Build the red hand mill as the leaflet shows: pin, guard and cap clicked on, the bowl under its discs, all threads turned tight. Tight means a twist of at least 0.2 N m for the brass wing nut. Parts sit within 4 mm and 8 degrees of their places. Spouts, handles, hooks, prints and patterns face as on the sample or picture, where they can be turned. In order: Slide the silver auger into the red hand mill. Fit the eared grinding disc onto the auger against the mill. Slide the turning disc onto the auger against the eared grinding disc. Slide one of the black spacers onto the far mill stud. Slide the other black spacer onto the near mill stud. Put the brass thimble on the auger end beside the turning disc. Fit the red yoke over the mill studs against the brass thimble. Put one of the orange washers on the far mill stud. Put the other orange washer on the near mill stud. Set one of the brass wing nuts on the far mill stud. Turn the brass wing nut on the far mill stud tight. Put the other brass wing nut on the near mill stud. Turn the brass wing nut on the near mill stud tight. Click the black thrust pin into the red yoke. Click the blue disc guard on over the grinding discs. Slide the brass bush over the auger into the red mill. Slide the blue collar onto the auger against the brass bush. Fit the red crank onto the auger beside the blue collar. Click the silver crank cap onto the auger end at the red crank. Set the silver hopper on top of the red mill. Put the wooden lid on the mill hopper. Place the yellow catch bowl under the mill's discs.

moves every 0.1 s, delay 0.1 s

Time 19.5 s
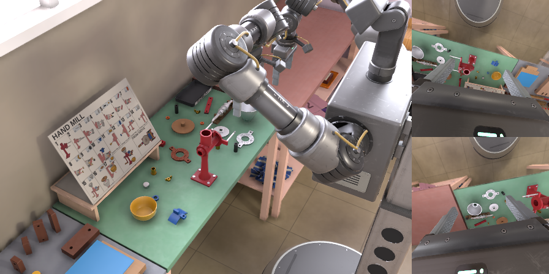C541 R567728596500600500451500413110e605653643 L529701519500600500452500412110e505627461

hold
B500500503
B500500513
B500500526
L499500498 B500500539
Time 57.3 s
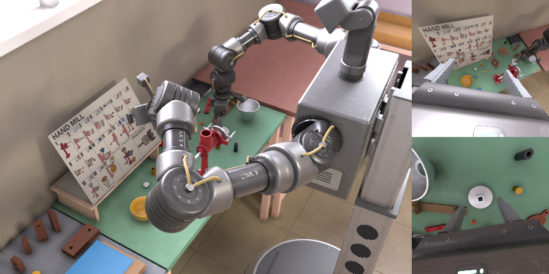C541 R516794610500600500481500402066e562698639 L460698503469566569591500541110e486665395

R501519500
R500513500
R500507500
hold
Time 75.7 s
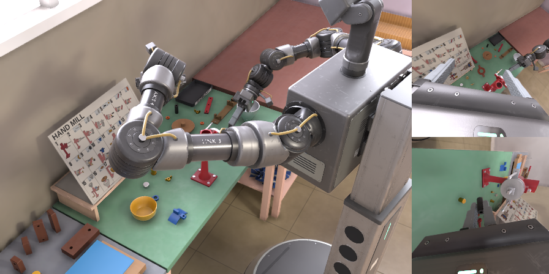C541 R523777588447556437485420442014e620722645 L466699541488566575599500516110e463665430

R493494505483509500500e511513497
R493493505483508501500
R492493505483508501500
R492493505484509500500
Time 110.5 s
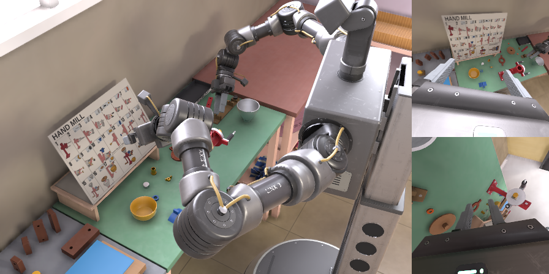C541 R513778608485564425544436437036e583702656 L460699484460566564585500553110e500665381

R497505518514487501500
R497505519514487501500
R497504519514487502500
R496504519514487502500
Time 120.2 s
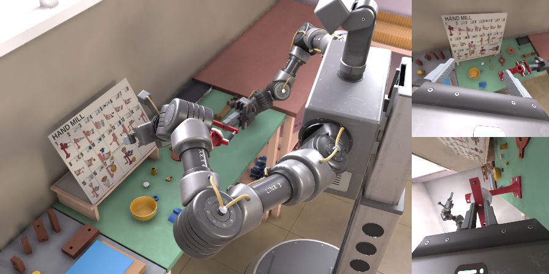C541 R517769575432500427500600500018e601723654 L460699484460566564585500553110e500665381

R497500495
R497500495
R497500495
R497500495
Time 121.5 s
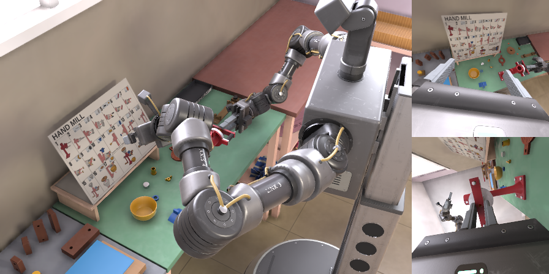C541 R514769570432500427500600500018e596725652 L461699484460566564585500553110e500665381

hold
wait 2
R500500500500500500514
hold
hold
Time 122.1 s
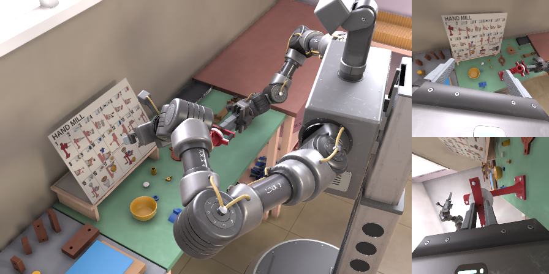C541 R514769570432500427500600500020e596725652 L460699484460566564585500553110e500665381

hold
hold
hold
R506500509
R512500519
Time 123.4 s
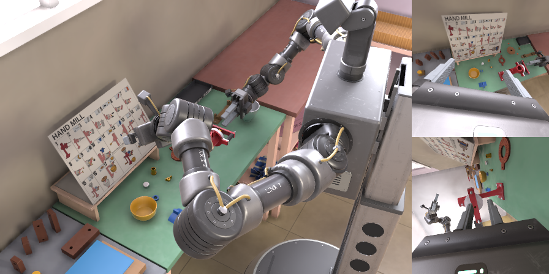C541 R516772586440524424511597522032e602712658 L460699484460566564585500553110e500665381

R490507516516494492500
R489507515516493492500
R490507515516493491500
R490507516516494491500
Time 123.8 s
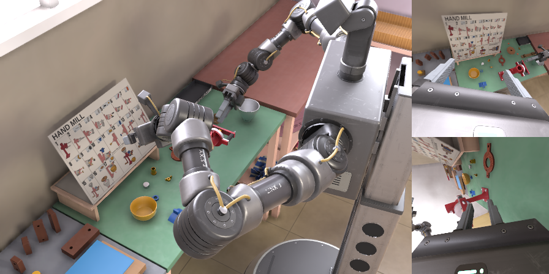C541 R512775593451549427520587545032e596702659 L460699484460566564585500553110e500665381

R490507516516494491500
R491507517516494491500
R490506517516494491500
R490506517516494492500
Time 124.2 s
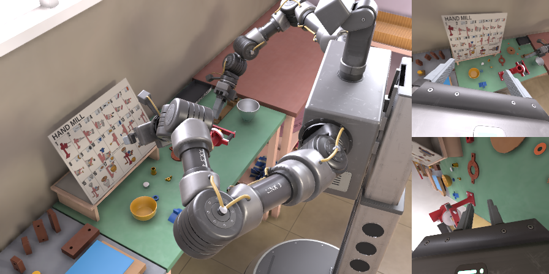C541 R507778602467572439525569568032e582692656 L460699484460566564585500553110e500665381

R490506517516494492500
R491506517516494491500e468487486
R491505517516493491500
R490505518516494492500e468490483
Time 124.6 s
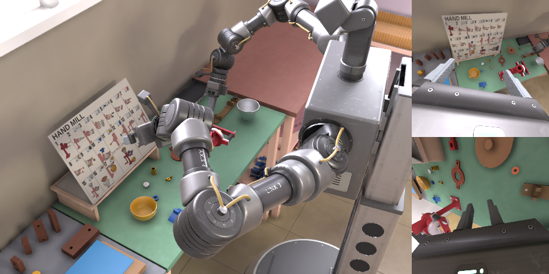C541 R504781608480586454526550582032e572687652 L460699484460566564585500553110e500665381

R490505518516494492500e468493481
R491505518516494491500
R490505518516494491500
R490504518516494492500e467498473
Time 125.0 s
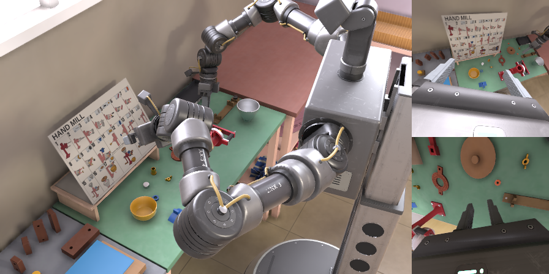C541 R499783616495596474523527594032e558683644 L460699484460566564585500553110e500665381

R492504516515494492500e471504475
R494506514513495493500e475506477
R495511511510496495500e480510481
R497516508507497497500e486513487
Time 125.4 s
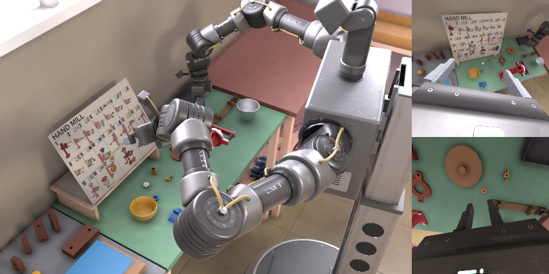C541 R496786623508600495516504599032e544685632 L460699484460565564585500553110e500665381

R500518504
R501515501501500499500
R501509500
hold
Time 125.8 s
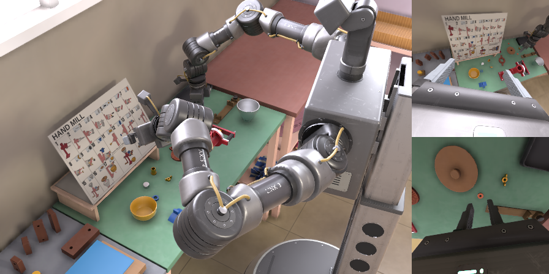C541 R496792624510599498515500599032e541689629 L460699484460566564585500553110e500665381

hold
hold
hold
R500509500
R501517500501500500500
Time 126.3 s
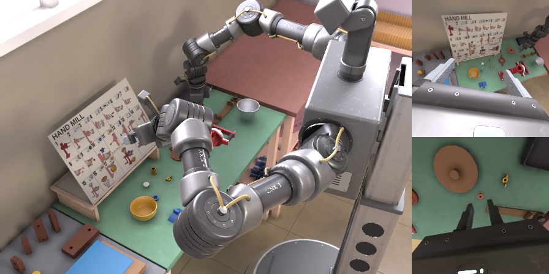C541 R496792624510600498515500599032e541689629 L460699484460566564585500553110e500665381

R502521500
R501520501e500519498
R501518500e502520499
R502515500e502515499
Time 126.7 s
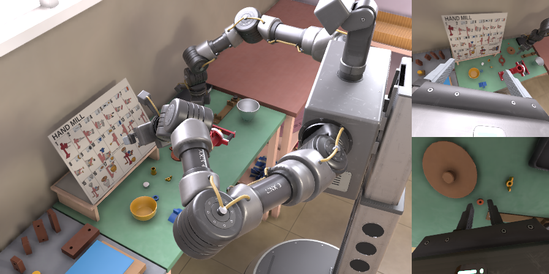C541 R496801624510599499515500599032e540696628 L460699484460566564585500553110e500665381

R501510500e500507498
R500505499
R500502499
hold
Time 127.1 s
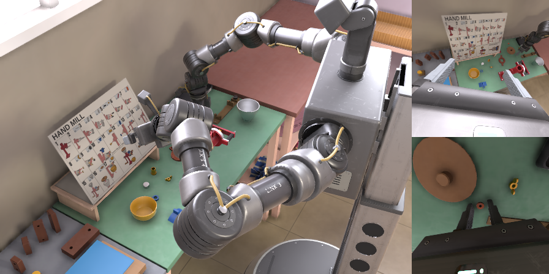C541 R497805624510600499515500599032e540700627 L460699484460566564585500553110e500665381

hold
R501500501500500500475
hold
hold
R500500500
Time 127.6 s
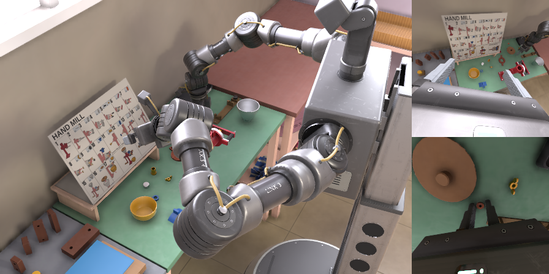C541 R497805624510600499515500599016e541700628 L460699484460566564585500553110e500665381

hold
hold
R499489500
R498477500
R497469499499499502500
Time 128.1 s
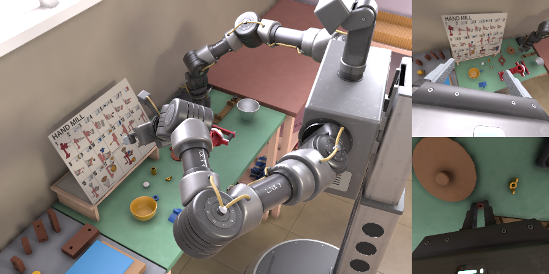C541 R497803624510600499515500599015e541699628 L460699484460566564585500553110e500665381

R498468497497498503500
R500474495495497506500
R502483492493496508500
R504490490491495511500
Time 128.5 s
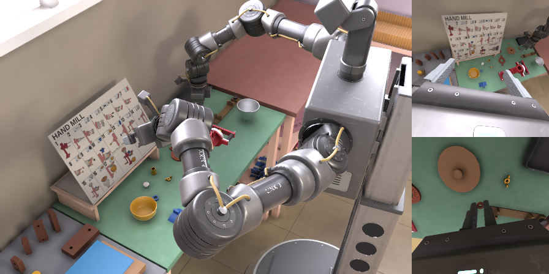C541 R496791623505600496512504599015e545690634 L460699484460565564585500553110e500665381

R504493488490494513500
R505494487489493514500
R505493486489493514500
R505492486489493515500
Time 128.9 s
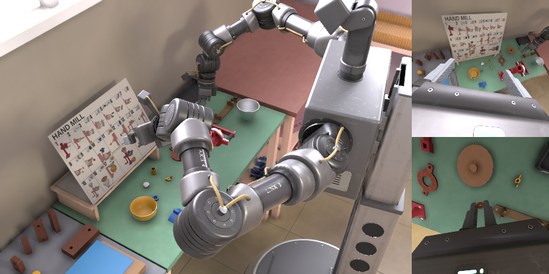C541 R497787618488598482502518598015e558690645 L460699484460566564585500553110e500665381

R505493486489494515500
R506493486489493515500
R506492486489493515500
R506492486488493514500
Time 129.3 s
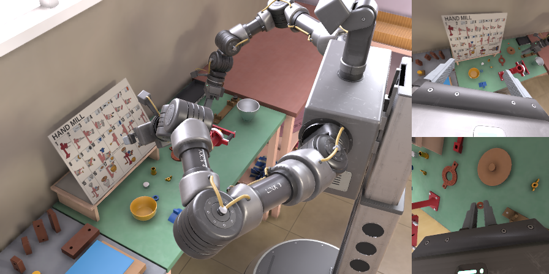C541 R500784612470589465486532594015e573693653 L460699484460566564585500553110e500665381

R506492486488493514500
R506492487489493515500
R507492486489493515500
R507491486489493515500
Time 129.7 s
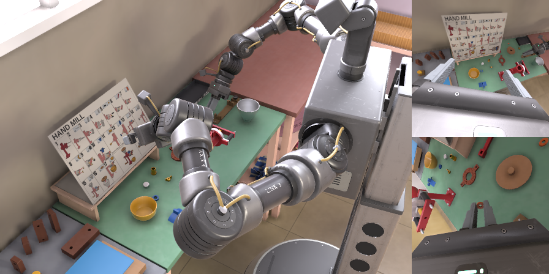C541 R502780606457574448469542585015e586699657 L460699484460566564585500553110e500665381

R507490487489493514500
R508491487489493514500
R507491487489494515500
R508491487489494515500
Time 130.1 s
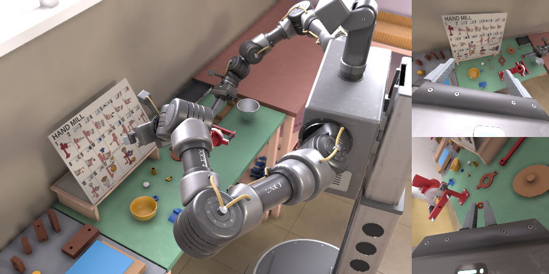C541 R505776600450555433451546574015e594704658 L460699484460566564585500553110e500665381

R508490487489493514500e506511499
R508490487489493514500
R508491487489493514500
R508492488490494513500
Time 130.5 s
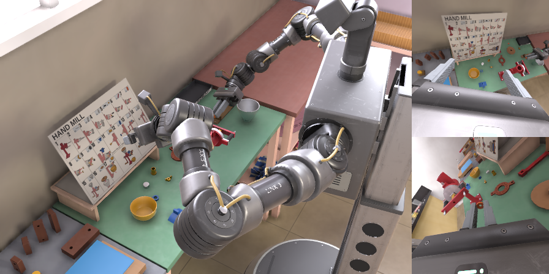C541 R508772595448532421434544561015e598710658 L460699484460566564585500553110e500665381

R506492488491495511500
R501494484493496509500
R495496481496497506500
R492498481498498503500
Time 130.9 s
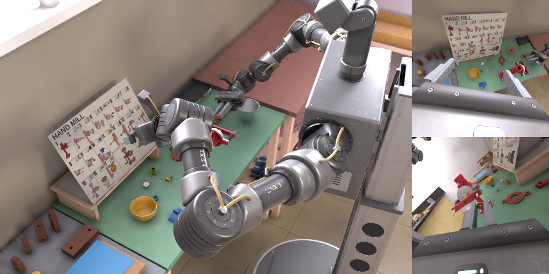C541 R511769589450512414423539550015e597716656 L461699484460566564585500553110e500665381

R492500485
R496500492
hold
R500500500
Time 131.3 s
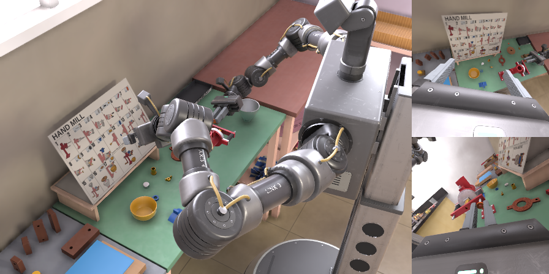C541 R508769583452509413421538548015e593719654 L460699484460566564585500553110e500665381

hold
hold
hold
R500500499
R499500497
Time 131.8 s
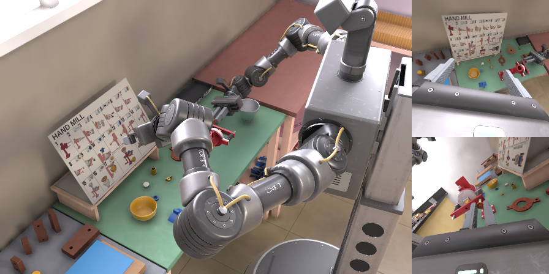C541 R508769583451510413421538548015e593719654 L460699484460566564585500553110e500665381

R498500496
R497500496
R497500496
R497500495
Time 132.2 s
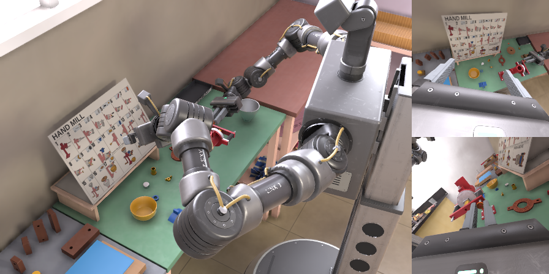C541 R507769581452510413421538548015e592719654 L460699484460566564585500553110e500665381

R498500495
R498500495
R497500496
R497500495
